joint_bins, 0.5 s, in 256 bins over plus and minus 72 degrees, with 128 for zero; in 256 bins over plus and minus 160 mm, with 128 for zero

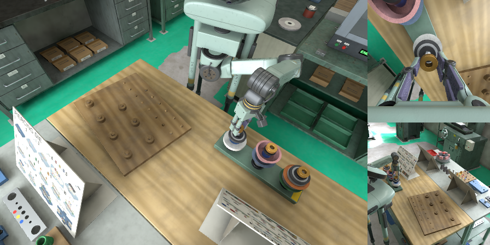R joints -93 111 61 108 60 109 -72, 559 214 178, 0 0 -100, 72 -70 0, 39. Torso joints 582. Base. Camera 1059 138 835, -54 -17 -82, -37 93 5

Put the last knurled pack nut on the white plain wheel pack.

128 127 129 127 129 128 130 56 128 128 128 128
